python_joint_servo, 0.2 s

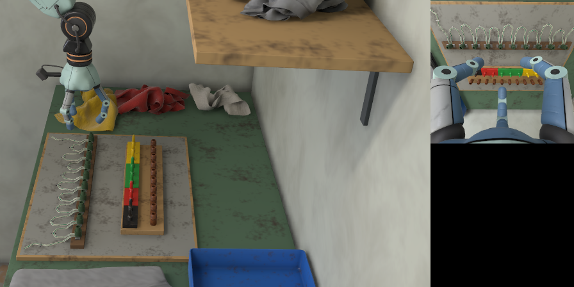R joints 4 16 111 0 47 -64, 440 -33 1032, 1 0 -100, 51 86 0, 70, tips 0 -43 146, 37 21 147, -38 22 146. Torso joints 306. Base. Camera 556 -1575 1861, 13 86 -50, 99 -10 8
arm.servo_j([0.074, 0.278, 1.935, 0.007, 0.823, -1.117])
arm.gripper.move(0.070)
arm.move_thumb(0.000, -0.043, 0.146)
arm.move_index(0.037, 0.021, 0.147)
arm.move_middle(-0.038, 0.022, 0.146)
torso.move(0.306)
base.move(0.000, 0.000, 0.000)

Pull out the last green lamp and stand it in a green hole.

finish()
